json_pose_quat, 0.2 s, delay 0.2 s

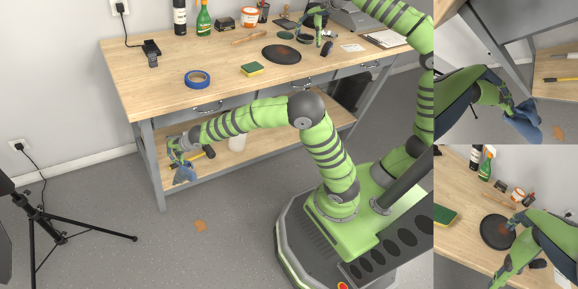R 628 20 1056, 0 0 -100, 100 0 0, 118, tips 15 -28 141, 23 110 144, 6 110 144. L 494 697 677, 0 0 -100, -82 -57 0, 0, tips 14 -22 147, 22 -37 142, 4 -37 142. Camera -178 903 1545, 59 -34 -74, -44 -90 6
{"right": {"position": [0.628, 0.020, 1.056], "rotation": [0.000, 0.707, 0.707, -0.001], "gripper": 0.118, "thumb": [0.015, -0.028, 0.141], "index": [0.023, 0.110, 0.144], "middle": [0.006, 0.110, 0.144]}, "left": {"position": [0.494, 0.697, 0.677], "rotation": [0.001, -0.887, 0.463, 0.000], "gripper": 0.000, "thumb": [0.014, -0.022, 0.147], "index": [0.022, -0.037, 0.142], "middle": [0.004, -0.037, 0.142]}}

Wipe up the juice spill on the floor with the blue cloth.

{"left": {"position": [0.490, 0.694, 0.647], "rotation": [0.000, -0.891, 0.455, 0.000], "thumb": [0.017, -0.059, 0.143], "index": [0.015, -0.019, 0.131], "middle": [0.005, -0.029, 0.136]}}
